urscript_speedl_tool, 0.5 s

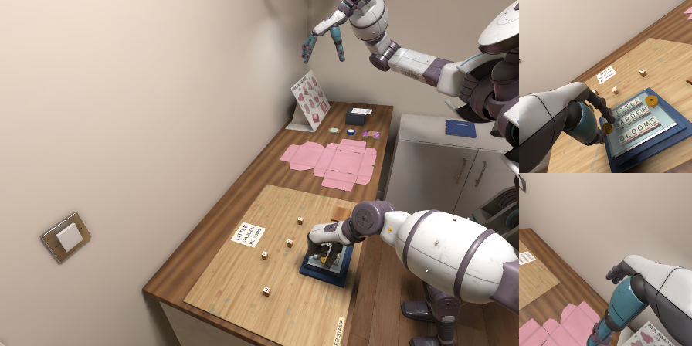R 240 269 1203, 0 100 0, -98 0 18, 119, tips 21 -14 152, 30 130 154, 6 130 155. L 143 706 564, 0 100 0, 91 0 -42, 0, tips 6 -44 153, 39 -70 155, 9 -55 88. Base. Camera 1644, -5 56 83, 100 8 0

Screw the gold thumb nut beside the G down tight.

speedl(in_tool([0.000, 0.000, 0.000, 0.00, 0.00, 0.00]), a=5) # right
rq_move(0) # right
set_thumb([0.000, 0.000, 0.000]) # right
set_index([0.000, 0.000, 0.000]) # right
set_middle([0.000, 0.000, 0.000]) # right
speedl(in_tool([0.000, 0.000, 0.000, 0.00, 0.00, 0.00]), a=5) # left
rq_move(223) # left
set_thumb([0.037, 0.020, 0.000]) # left
set_index([-0.035, -0.021, 0.000]) # left
set_middle([0.000, 0.000, 0.000]) # left
set_base([0.000, 0.000, 0.000])
